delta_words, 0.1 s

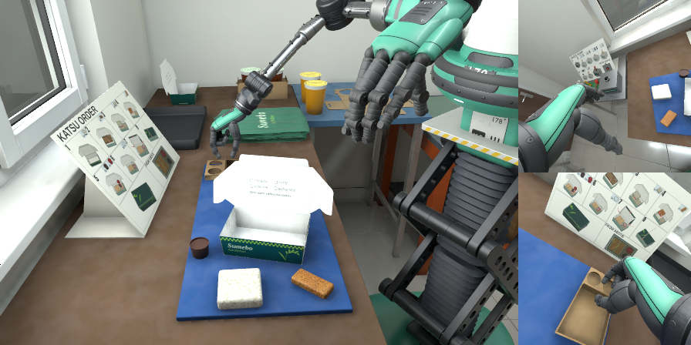R -111 493 1022, 1 99 -16, -100 0 -4, 14, tips 15 26 124, 16 67 125, 6 43 74, -10 40 66, -21 39 59. L 154 170 447, 0 100 0, 86 0 51, 96, tips 15 12 123, 21 -106 124, 4 -106 125, -13 -107 122, -28 -104 102. Base. Camera 568, -1 48 88, 100 3 0

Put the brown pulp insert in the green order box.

R left 3 down 1 away 6 tipaway 0 open 1t500500500i500500500m500500500r500500500l500500500 L right 0
